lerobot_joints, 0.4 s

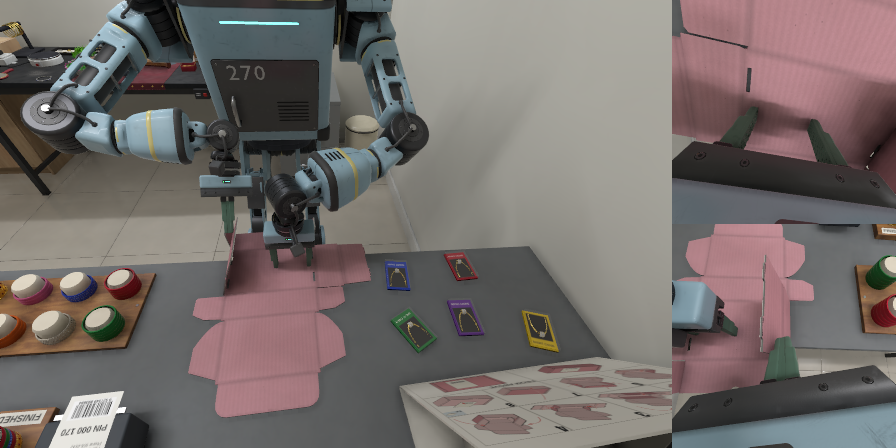R joints 81 31 -101 126 19 -92 85, 410 -99 861, 62 -2 -79, 20 -96 18, 0. L joints 73 16 -81 84 56 -85 67, 453 45 775, 1 0 -100, 0 -100 0, 70. Torso joints 471. Base. Camera 940 86 1374, -71 9 -69, 10 99 3
{"right_j1.pos": 81.3, "right_j2.pos": 31.4, "right_j3.pos": -101.1, "right_j4.pos": 126.2, "right_j5.pos": 19.3, "right_j6.pos": -91.8, "right_j7.pos": 84.7, "right_grip.pos": 0, "left_j1.pos": 72.8, "left_j2.pos": 16.0, "left_j3.pos": -81.1, "left_j4.pos": 84.4, "left_j5.pos": 56.2, "left_j6.pos": -84.9, "left_j7.pos": 67.2, "left_grip.pos": 64, "t1.pos": 470.7, "forward.pos": 0.0, "left.pos": 0.0, "turn_left.pos": 0.0}

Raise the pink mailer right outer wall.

{"right_j1.pos": 84.0, "right_j2.pos": 40.8, "right_j3.pos": -95.7, "right_j4.pos": 132.7, "right_j5.pos": 32.8, "right_j6.pos": -89.6, "right_j7.pos": 81.8, "right_grip.pos": 0, "left_j1.pos": 72.3, "left_j2.pos": 16.2, "left_j3.pos": -81.5, "left_j4.pos": 84.0, "left_j5.pos": 55.9, "left_j6.pos": -84.0, "left_j7.pos": 66.3, "left_grip.pos": 64, "t1.pos": 470.3, "forward.pos": -0.1, "left.pos": -0.2, "turn_left.pos": 0.0}
